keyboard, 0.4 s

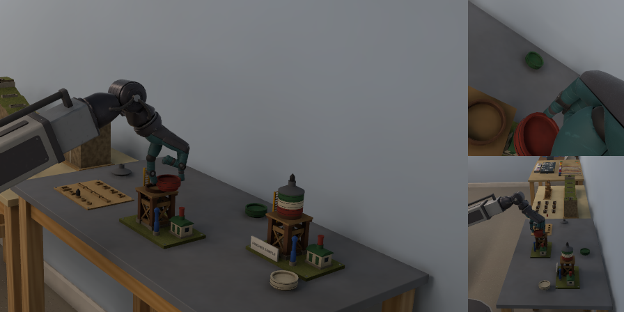R -124 530 1601, -1 100 0, 90 1 44, 29, tips 15 12 122, 15 79 123, 7 33 74, -8 29 67, -17 31 59. Base. Camera 678, 1 28 96, 100 -5 0

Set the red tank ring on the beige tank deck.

> a26 f7 w47 e2 x15 thumb 0 5 -1 index 1 -6 -1 middle 0 0 -4 ring 0 0 -2 little 1 0 -3
